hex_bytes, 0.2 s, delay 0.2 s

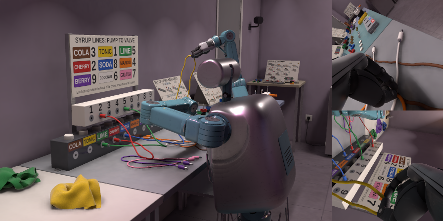R 141 86 2086, -73 56 39, -53 -11 -84, 0, tips 19 38 107, 20 52 108, 6 45 63. L 152 493 1868, -7 100 5, -45 2 -89, 0, tips 15 -41 124, 23 -52 125, 6 -52 125. Base. Camera 520, 0 18 98, 100 0 0

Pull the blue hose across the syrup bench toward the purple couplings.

800800800800800800FE9800800800800800800800800800800800800800800800FFF800800800800800800800800800800800800
